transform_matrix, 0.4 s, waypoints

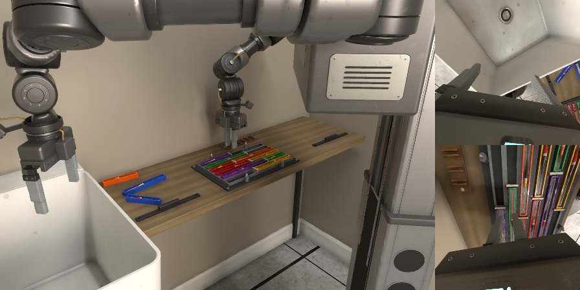R 319 -449 66, 0 0 -100, -83 56 0, 21. L 608 176 225, 0 0 -100, 0 -100 0, 110. Base. Camera 200 752 597, 13 -91 -41, -99 -13 -2
right matrix: -0.557 -0.830 0.000 0.319 -0.830 0.557 0.001 -0.449 -0.001 0.000 -1.000 0.066; gripper: 0.021
left matrix: 1.000 0.000 0.000 0.608 0.000 -1.000 0.001 0.176 0.000 -0.001 -1.000 0.225; gripper: 0.110
base: 0.000 0.000 0.000

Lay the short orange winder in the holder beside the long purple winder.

right matrix: -0.661 -0.747 0.068 0.453 -0.750 0.656 -0.087 -0.377 0.021 -0.109 -0.994 0.064; gripper: 0.024
left matrix: 1.000 0.000 0.000 0.608 0.000 -1.000 0.000 0.177 0.000 0.000 -1.000 0.225
base: 0.000 0.000 0.001
